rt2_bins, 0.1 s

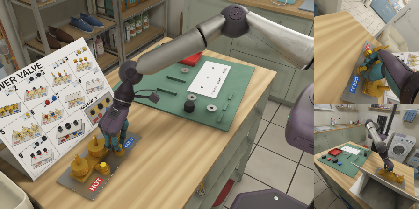R 572 418 905, 0 0 -100, -10 100 0, 13, tips 15 32 125, 25 60 126, 6 60 125, -10 43 56, -22 42 51. Base. Camera 117 830 1577, 45 -62 -64, -81 -59 0

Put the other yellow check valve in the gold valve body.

0 129 121 139 128 128 124 162 128 118 127 128 137 127 128 138 128 128 128 131 128 127 131 128 128 128
